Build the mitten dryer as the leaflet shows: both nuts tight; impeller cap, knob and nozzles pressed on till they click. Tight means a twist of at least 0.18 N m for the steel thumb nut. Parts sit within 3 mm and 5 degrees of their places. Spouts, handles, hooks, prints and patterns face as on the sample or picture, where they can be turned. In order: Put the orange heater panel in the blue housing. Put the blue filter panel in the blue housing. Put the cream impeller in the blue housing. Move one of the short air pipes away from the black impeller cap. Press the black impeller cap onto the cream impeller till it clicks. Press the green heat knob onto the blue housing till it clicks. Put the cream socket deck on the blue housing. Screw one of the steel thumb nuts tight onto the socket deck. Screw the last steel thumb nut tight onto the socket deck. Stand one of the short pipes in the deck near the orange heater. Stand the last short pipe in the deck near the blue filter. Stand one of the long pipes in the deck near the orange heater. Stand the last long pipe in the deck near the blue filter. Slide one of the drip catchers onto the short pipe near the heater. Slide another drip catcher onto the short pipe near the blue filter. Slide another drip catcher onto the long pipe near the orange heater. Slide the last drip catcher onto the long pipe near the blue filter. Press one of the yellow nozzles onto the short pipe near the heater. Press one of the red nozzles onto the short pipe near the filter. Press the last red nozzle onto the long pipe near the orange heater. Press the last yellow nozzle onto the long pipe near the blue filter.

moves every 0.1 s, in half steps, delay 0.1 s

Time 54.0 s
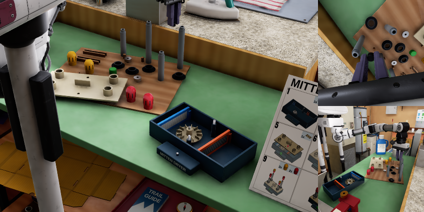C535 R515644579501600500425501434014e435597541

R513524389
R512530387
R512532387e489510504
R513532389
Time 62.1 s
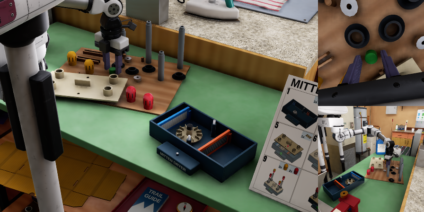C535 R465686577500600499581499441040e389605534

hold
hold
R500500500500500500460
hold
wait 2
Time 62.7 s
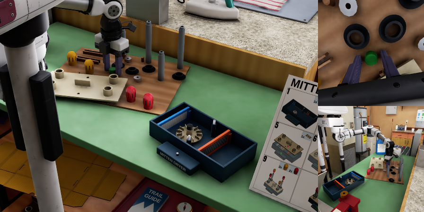C535 R465687578500600499581499441037e389605534

hold
hold
R500490500
R500474500
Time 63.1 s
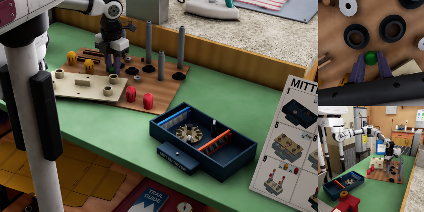C535 R465687577500600499581499441025e389605534

R505452488
R515432468e491468489
R526430443e492462488
R536444423
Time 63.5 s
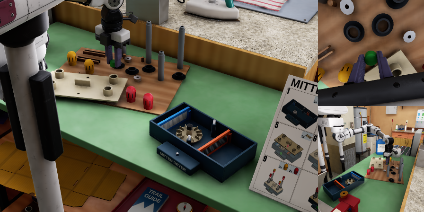C535 R467676573500600500581500441025e388600533

R544464408
R546480399
R548488398
R548494398
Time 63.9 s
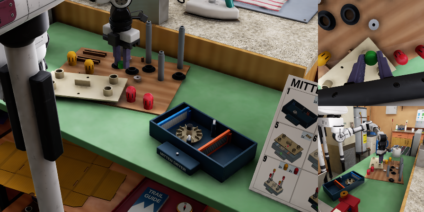C535 R475669554500600500581500441025e389593532

R548496398
R549496396
R549496396
R549496396e551520524
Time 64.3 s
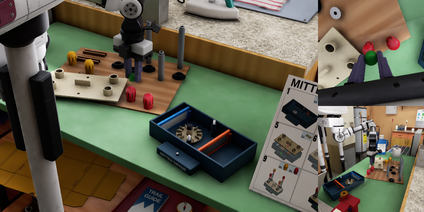C535 R485668532499600500581501441025e396589533

R548496398e555526525
R548496398e566512521
R546496397e582490513
R547496395
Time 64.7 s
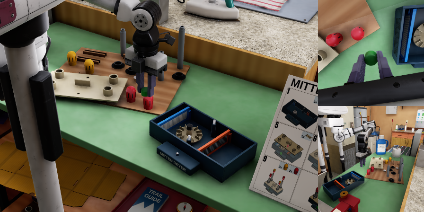C535 R495668511499600500581501441025e409591538

R546498397
R548498398
R546500397
R547502395e613516493
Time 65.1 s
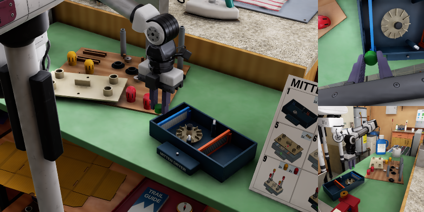C535 R504667490499600500581501441025e429589539

R545514401e614540492
R542528407e608538486
R531538429e591528479
R519540458
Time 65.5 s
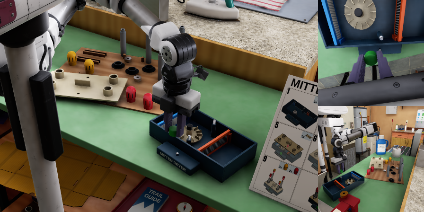C535 R513671470499600500581501441025e453593536

R507532483
hold
hold
hold
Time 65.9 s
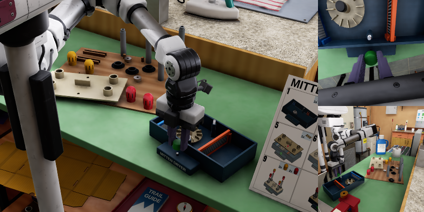C535 R515676466499600500581501441025e461597534

hold
R501514501
R501526501
R500530500
R499526501
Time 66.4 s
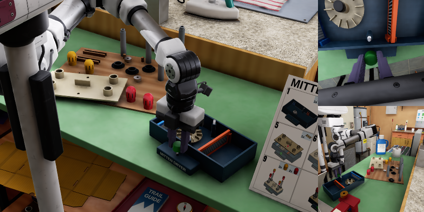C535 R515679466499600500581501441025e461598534

R500526500
R500526500
R500524500
R500528500
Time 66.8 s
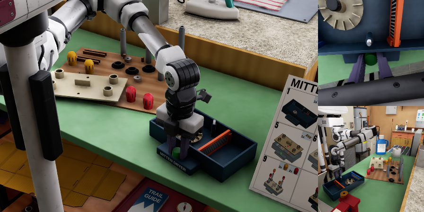C535 R515683466499600500581501441025e462600535

R499530501
hold
hold
hold
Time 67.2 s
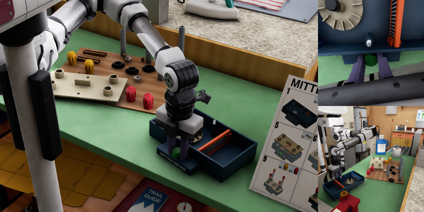C535 R515684466500600500581501441025e462601535

R500510500
R500498500
R500496500
hold
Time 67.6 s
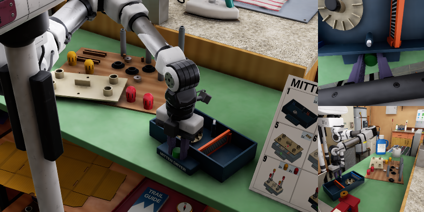C535 R515683466499600500581501441025e462601535

hold
hold
R500496500
R500490500
R500488500
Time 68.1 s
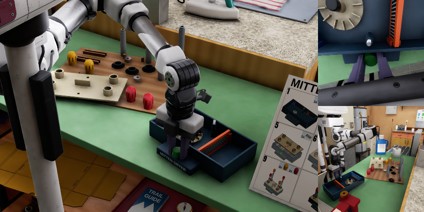C535 R515683466499600500581501441025e462600535

R500488500
R500500500
R500512500
R500520500
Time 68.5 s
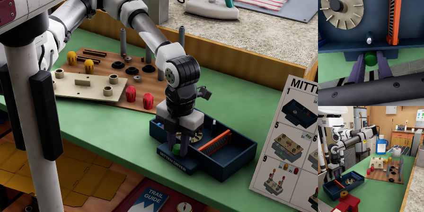C535 R515681466499600500581501441025e462599535

R500520500
R500520500
R500524500
R499528501
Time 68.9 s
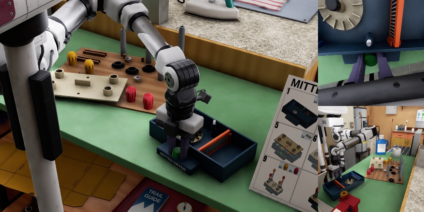C535 R515684466499600500581501441025e462601535

R499532501
hold
hold
hold
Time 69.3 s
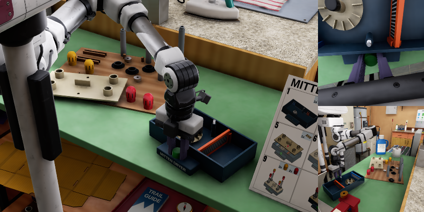C535 R515684466500600501581501441025e462601534

R500514500
R500498500
R500496500
hold
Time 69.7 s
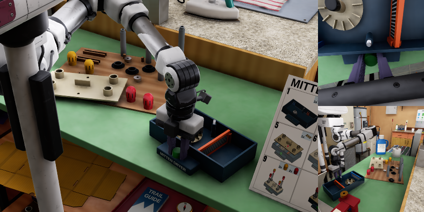C535 R515684466499600500581501441025e462601535

R500498500
hold
R499500501500500500510
hold
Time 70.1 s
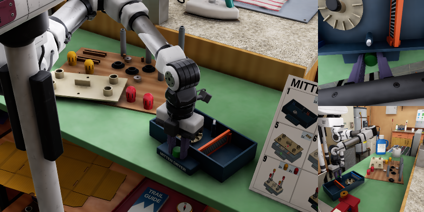C535 R515683466499600500581501441025e462600535

R500500500
hold
hold
R500490500
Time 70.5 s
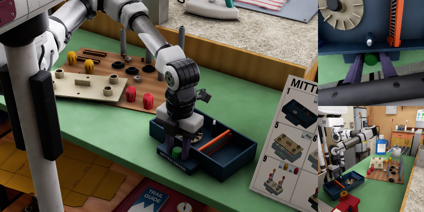C535 R515683466499600500581501441035e462600535

R500480500501500499500
R500476500
R500478500
R500486500
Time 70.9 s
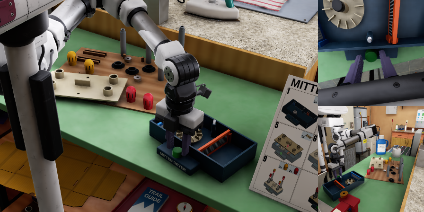C535 R515679466500600501581501441035e461598534

hold
hold
hold
R500500500500500500465
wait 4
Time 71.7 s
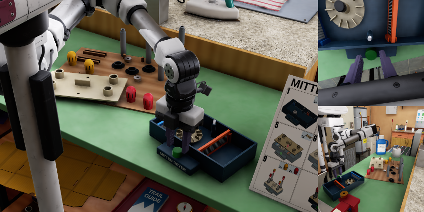C535 R515678466500600501581501441035e461597534

hold
hold
hold
R500504500
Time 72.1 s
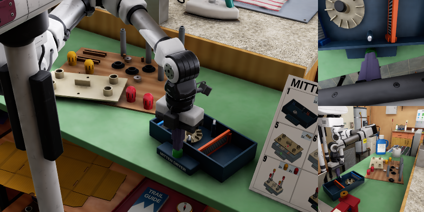C535 R515678466500600501581501441000e461597534

R500512500
R500516500
R500516500
R500522500
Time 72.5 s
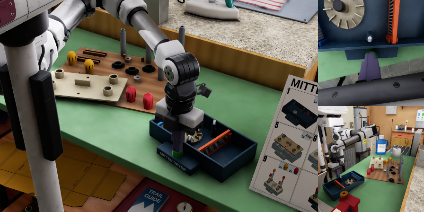C535 R515679466500600501581501441000e461598534

R500528500
R500534500500500500500
R500540500
R501542501
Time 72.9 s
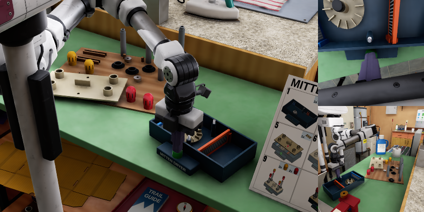C535 R515679466501600501581500441000e461598534

hold
hold
R503524503
R503506503
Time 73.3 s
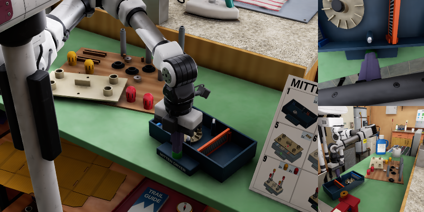C535 R515680466501600502581500441000e462598534

R501488501
R500474500
R500474500
hold
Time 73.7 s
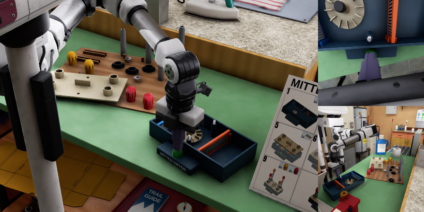C535 R515677466500600501581501441000e461596534

hold
hold
R493488507500502500526
R483476519500504500500
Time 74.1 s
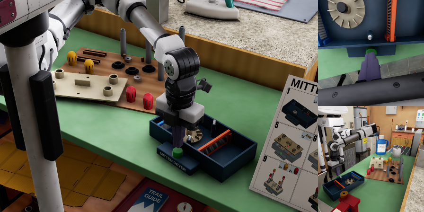C535 R515676466500600501581500441000e460596534

R462474546500512500500
R443478567500522500500
R431484581500530500500e371504528
R429490584500534500500
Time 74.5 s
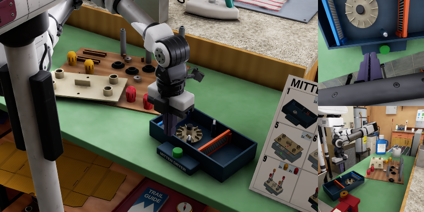C535 R508671475500600501576500435009e446593538

R426494587500534500500
R425496588501536501500
R425496588501536501500
R426498587500536503500e370520478
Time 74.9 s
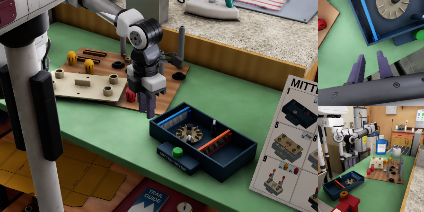C535 R493669493501600500557500418026e417595540

R426498587499536501500e373524468
R426498587500536500500e381522459
R425496588501536501500e391518454
R426496587501536501500
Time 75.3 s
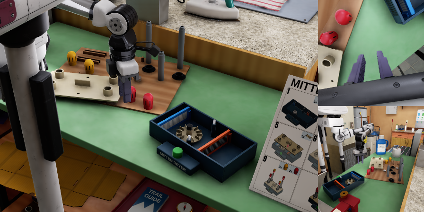C535 R477668510500600499535499406026e390599534

R426498587501536501500
R426498587501536501500
R425498588501536501500
R424500585500536500500
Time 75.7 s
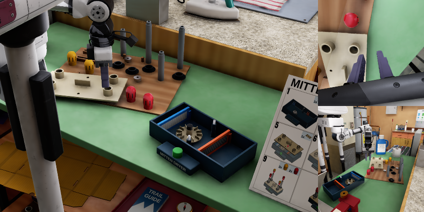C535 R462668528500600499510499400026e372603523

R427506582499532501500e457522464
R434512578500526503500
R451520558501516501500
R470524534
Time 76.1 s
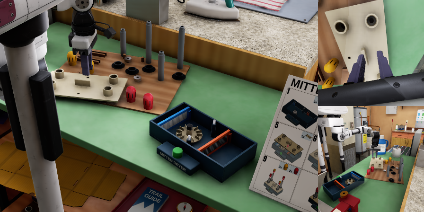C535 R447668546500600499487499401026e362607515

R487516515
hold
hold
hold
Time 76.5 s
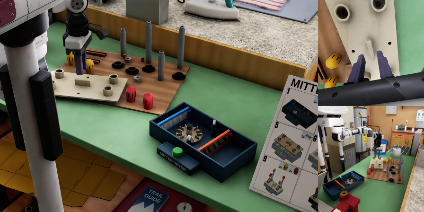C535 R443672550500600499485499401026e360609514

hold
hold
R508490491500500500509
R519478479500498500500
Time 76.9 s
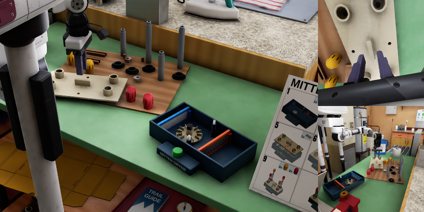C535 R443671550500600499485499401026e361609514

R540476455500492500500
R558482434500484500500
R570490418500478500500
R574496413500476500500
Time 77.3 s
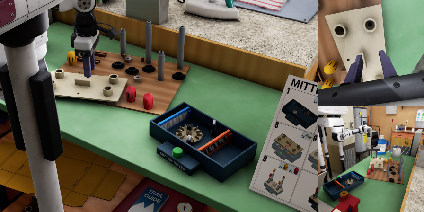C535 R452667540500600499492499400035e364605517

R574500413500476500500
R577502413499474499500
R577502413499474499500
R575504412499474499500
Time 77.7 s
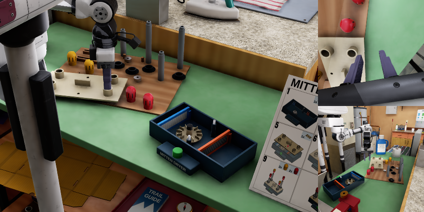C535 R468667522500600500510500401035e376602526

R574504413499474499500
R574504413500474500500
R574502413500474500500
R575502412499474499500
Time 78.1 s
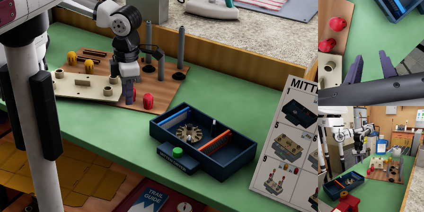C535 R483668504499600500528501404035e397598536

R574504413499474499500
R574504413500474500500
R574504413500474500500
R574506413500476500500
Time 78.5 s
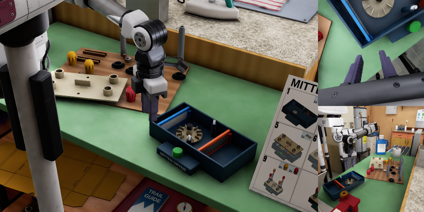C535 R498669486499600500545501411035e425595541

R571514416499478499500
R565518424499482499500
R548522443
R528524466500496500500
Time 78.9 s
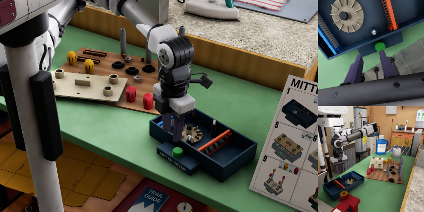C535 R513672469499600500558501418035e453594536

R512518487
R504506496
hold
hold
hold
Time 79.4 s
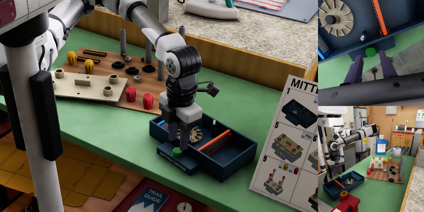C535 R515674466499600500559501419035e460596534

R500514500
R500530500
R500538500
R499534501
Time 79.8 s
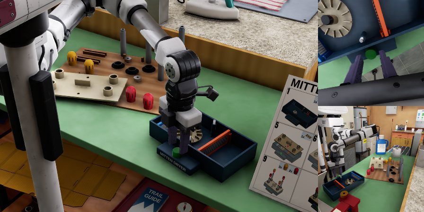C535 R515678466499600500559501419035e461597534

R499520501
hold
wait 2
R500500500500500500465
hold
